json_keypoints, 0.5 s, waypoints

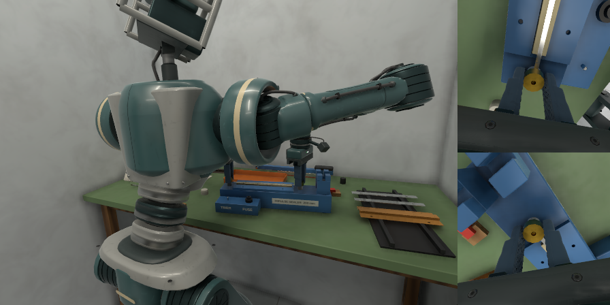R 369 -226 95, 0 0 -100, -99 14 0, 24. L 303 20 94, 1 0 -100, -97 -24 -1, 24. Base. Camera -404 -421 391, 83 51 -23, 51 -86 -6
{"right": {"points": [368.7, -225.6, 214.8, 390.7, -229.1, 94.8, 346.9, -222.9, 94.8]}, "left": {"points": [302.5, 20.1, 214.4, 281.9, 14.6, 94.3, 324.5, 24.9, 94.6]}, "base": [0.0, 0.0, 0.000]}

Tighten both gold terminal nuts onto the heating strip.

{"right": {"points": [368.1, -226.5, 214.8, 384.2, -228.2, 94.8, 352.4, -225.4, 94.8]}, "left": {"points": [302.0, 20.2, 214.3, 287.3, 16.1, 94.3, 318.1, 23.6, 94.4]}}
